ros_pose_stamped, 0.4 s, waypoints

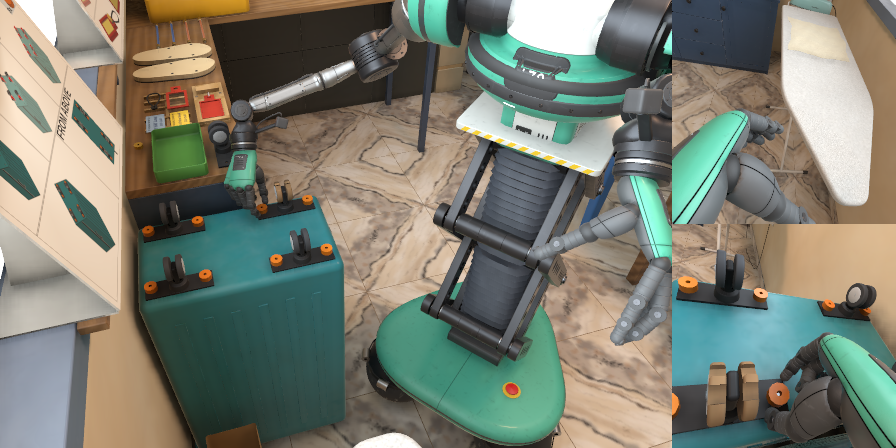R 289 -503 733, -10 23 -97, 93 38 0, 21, tips 15 22 125, 15 72 125, 7 43 74, -9 41 66, -21 39 59. L 483 211 1109, 59 -40 -70, -36 -91 21, 96, tips 15 12 123, 21 -106 124, 4 -106 125, -13 -107 122, -28 -104 102. Base. Camera 944 232 1568, -58 -45 -68, -60 80 -2
right_pose: {position: {x: 0.2890, y: -0.5028, z: 0.7325}, orientation: {x: -0.554, y: -0.823, z: -0.070, w: 0.105}}
right_gripper: {position: 0.0208}
right_thumb: {thumb_x: 0.0148, thumb_y: 0.0219, thumb_z: 0.1245}
right_index: {index_x: 0.0145, index_y: 0.0719, index_z: 0.1252}
right_middle: {middle_x: 0.0066, middle_y: 0.0434, middle_z: 0.0738}
right_ring: {ring_x: -0.0095, ring_y: 0.0406, ring_z: 0.0655}
right_little: {little_x: -0.0210, little_y: 0.0388, little_z: 0.0593}
left_pose: {position: {x: 0.4832, y: 0.2111, z: 1.1094}, orientation: {x: 0.913, y: -0.137, z: 0.348, w: 0.166}}
left_gripper: {position: 0.0960}
left_thumb: {thumb_x: 0.0151, thumb_y: 0.0120, thumb_z: 0.1231}
left_index: {index_x: 0.0211, index_y: -0.1056, index_z: 0.1242}
left_middle: {middle_x: 0.0040, middle_y: -0.1062, middle_z: 0.1253}
left_ring: {ring_x: -0.0126, ring_y: -0.1069, ring_z: 0.1215}
left_little: {little_x: -0.0281, little_y: -0.1044, little_z: 0.1022}
base: {forward: 0.0000, left: 0.0000, turn_left: 0.000}

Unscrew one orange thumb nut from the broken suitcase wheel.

right_pose: {position: {x: 0.2892, y: -0.5028, z: 0.7325}, orientation: {x: -0.546, y: -0.828, z: -0.069, w: 0.106}}
right_gripper: {position: 0.0077}
right_thumb: {thumb_x: 0.0149, thumb_y: 0.0276, thumb_z: 0.1244}
right_index: {index_x: 0.0148, index_y: 0.0668, index_z: 0.1250}
right_middle: {middle_x: 0.0066, middle_y: 0.0434, middle_z: 0.0748}
right_little: {little_x: -0.0208, little_y: 0.0387, little_z: 0.0594}
left_pose: {position: {x: 0.4834, y: 0.2107, z: 1.1096}, orientation: {x: 0.913, y: -0.137, z: 0.347, w: 0.166}}
base: {forward: 0.0002, left: 0.0000, turn_left: 0.001}
